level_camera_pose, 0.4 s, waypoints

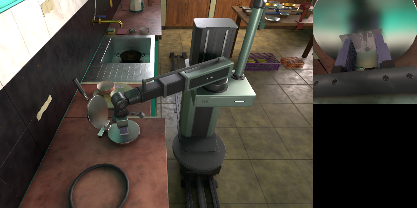R -173 797 746, 0 100 0, 19 0 -98, 36. Base. Camera 840, 0 65 76, 100 0 0
R457699436500600500519500402036 B500500500

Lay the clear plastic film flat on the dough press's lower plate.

R457686437500600500519500402036
